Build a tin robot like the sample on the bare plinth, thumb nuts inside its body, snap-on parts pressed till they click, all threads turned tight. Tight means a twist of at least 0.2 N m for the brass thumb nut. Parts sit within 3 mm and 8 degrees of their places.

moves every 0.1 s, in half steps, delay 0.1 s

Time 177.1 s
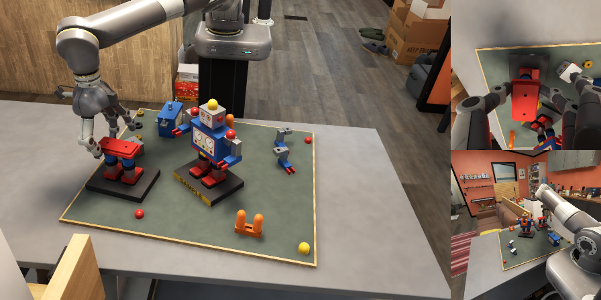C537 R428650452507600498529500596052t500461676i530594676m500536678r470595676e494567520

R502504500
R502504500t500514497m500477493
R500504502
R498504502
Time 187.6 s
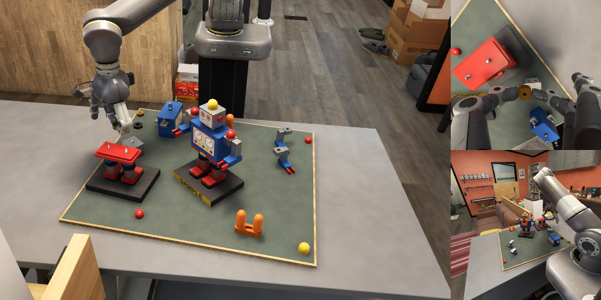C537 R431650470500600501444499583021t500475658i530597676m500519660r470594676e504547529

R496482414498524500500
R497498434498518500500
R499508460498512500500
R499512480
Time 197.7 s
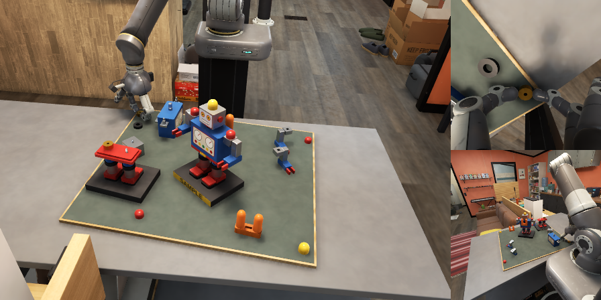C537 R432685543501600500437500578024t500474658i530624657m500522660r470624657e487534542

Rt500499500m500499500
Rt500501499i500499501m500497499r500498502
Rt500503498i500495504m500494497r500493506
Ri500491508
Rt500504499m500494498r500492506
Rt500504499i500492506r500492506
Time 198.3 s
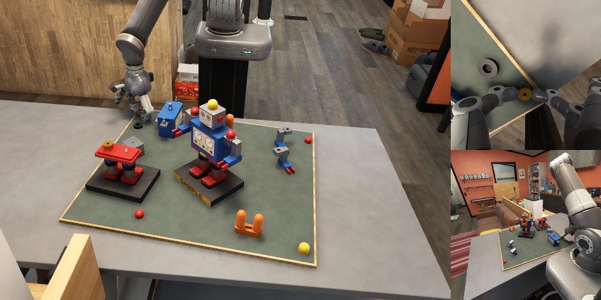C537 R432685543501600500437500578022t500475657i530620661m500520659r470619661e487534542

Ri500492506r500492506
Ri500492505m500494498r500492505
Ri500492505r500492505
Ri500495503r500492505
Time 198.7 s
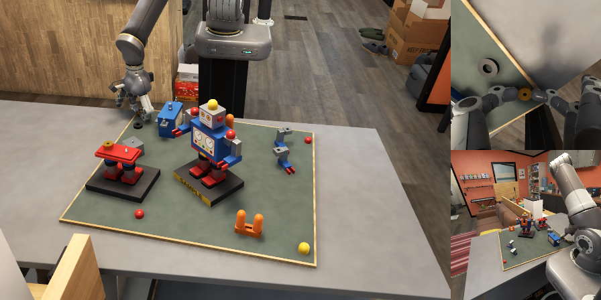C537 R432685543501600500437500578021t500475657i530610669m500519659r470610668e487534542

R500496500i500494503r500492505
R501486496t500505499i500494503r500492505
R501472482
R502460463500502500500i500495502r500497501
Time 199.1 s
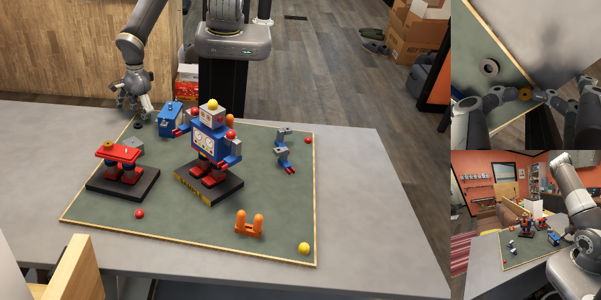C537 R432684543501600500437500578021t500475657i530602673m500519660r470601674e488533543

R506454438i500495502m500493497
R506452416500504500500
R506454402i500497501r500498501
R507458395502504500500
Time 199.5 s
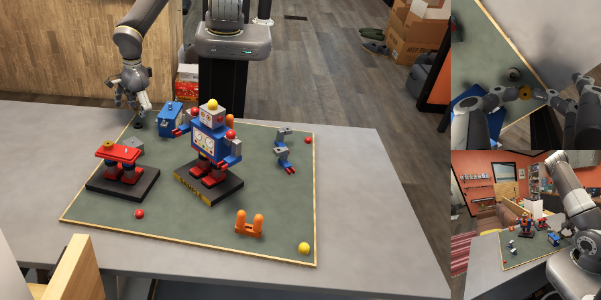C537 R433674530500600500439501579021t500476658i530597675m500519660r470597675e498531542

R507458393
R508458391500504500500
R507458393
R507460393500504500500
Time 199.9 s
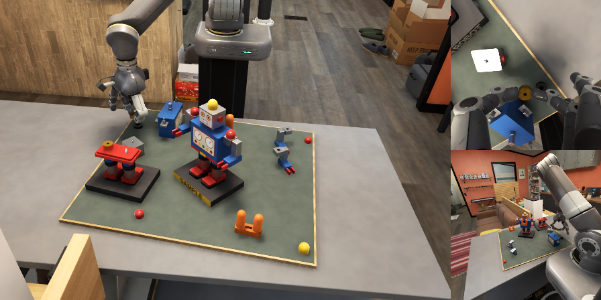C537 R435664507500600501441500581021t500476658i530595676m500519660r470595676e507535538

R509460393498504498500
R510460393498504498500
R513460394500504500500
R516462392500504500500
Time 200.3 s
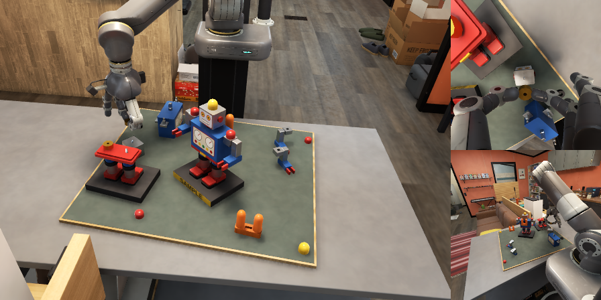C537 R437655483501600501444500583021t500476658i530595676m500519660r470595676e509541533

R519466393498504498500
R519470397
R517478410498502500500
R514492427498504500500
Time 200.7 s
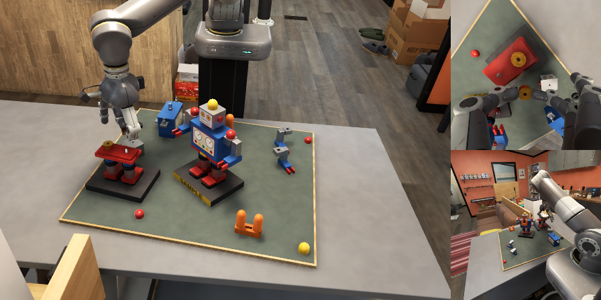C537 R441647459501600501446500584021t500476658i530595676m500519660r470595676e506551527

R510504450
R502510475
R500510490
hold
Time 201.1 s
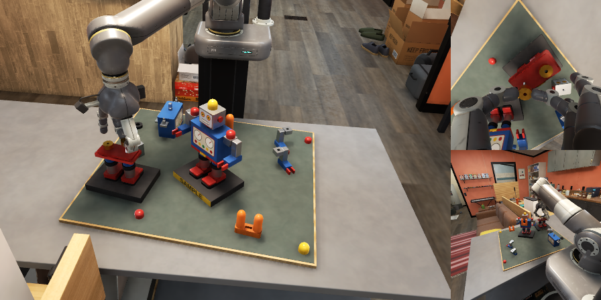C537 R443647448501600501448499585021t500476658i530595676m500519660r470595676e503559523

hold
hold
hold
hold
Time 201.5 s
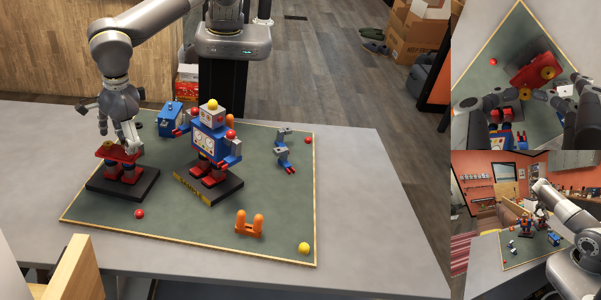C537 R443648447501600501448500585021t500476658i530595676m500519660r470595676e503559522

hold
R500502500
R500504502
R498508502500500502500
R498510502
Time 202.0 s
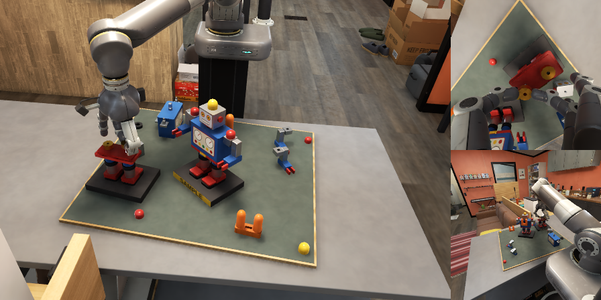C537 R443649447501600500448500585021t500476658i530595676m500519660r470595676e503559522

R500514502498500502500
R500514500
R500512500
R500510500
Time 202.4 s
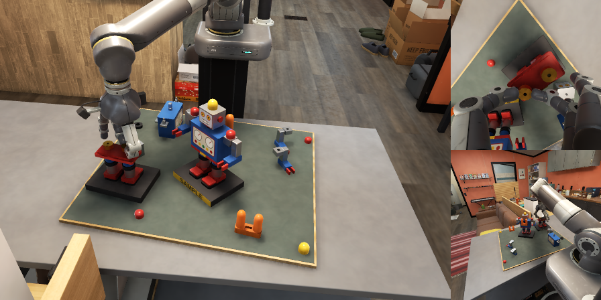C537 R443652448499600500448500585021t500476658i530595676m500519660r470595676e504559522

R500508500
hold
R500502502
hold
hold
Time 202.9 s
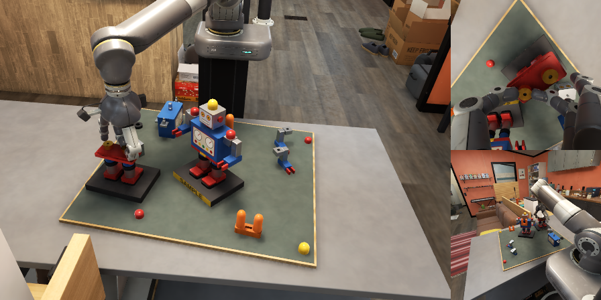C537 R443653448499600500448500585021t500475658i530595676m500520660r470594677e504560522

Rt500503499m500495498r500499500
Rt500501500m500498500r500499500
Rt500499500m500501500r500501500
Rt500498500m500502500r500501500
Rt500497500m500503500
Rt500496500m500504500
Rt500492501i500514493m500508500r500514492
Rt500495500i500517491r500521487
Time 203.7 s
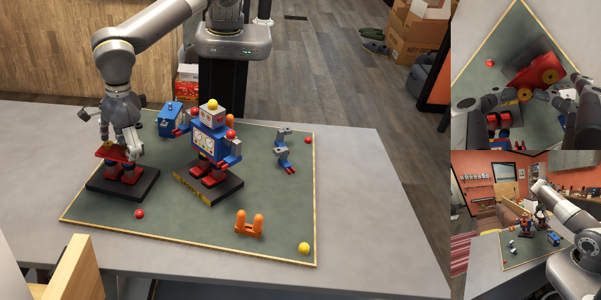C537 R443653448500600500448500585028t500472658i530595676m500523660r470596676e504560522

Rt500497500i500521488r500520487
Ri500517488r500516489
Ri500512490r500510492
Rt500501500r500507494
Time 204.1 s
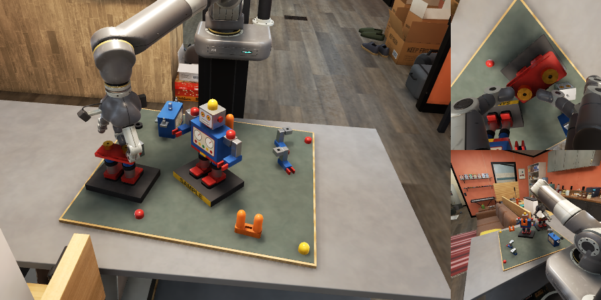C537 R443653448499600500448500585038t500468658i530619662m500529660r470619662e504560522

Ri500503497
Ri500506495
Rr500501499
hold
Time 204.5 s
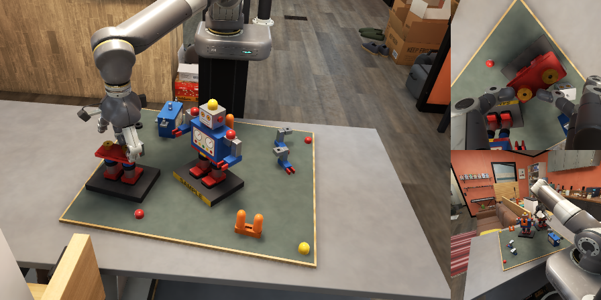C537 R443653448499600500448500585037t500468658i530620662m500529660r470624657e504560522

Ri500503497
hold
R500498500i500501499
R500492500i500504497
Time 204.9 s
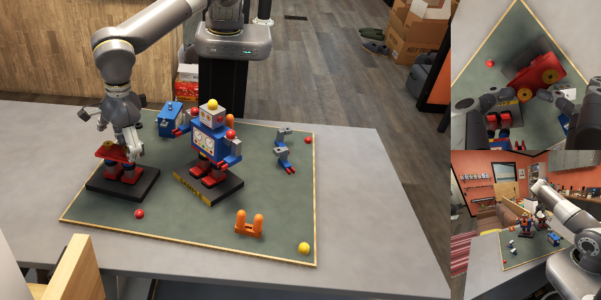C537 R443653448499600500448500585037t500468658i530622660m500529660r470624657e504560522

R500482500
R500472500i500502498
R500466500e505494503
R500468500e502496502
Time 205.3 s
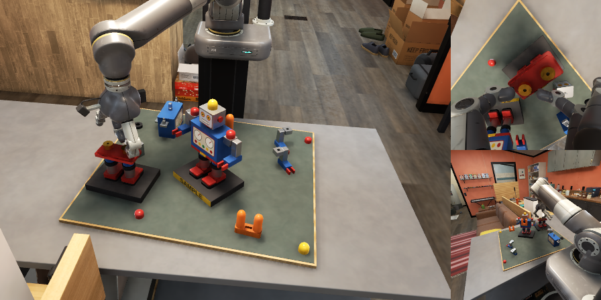C537 R443649448499600500448500585037t500468658i530625657m500529660r470624657e504559523

R500478500e498494502
R498488500
hold
hold
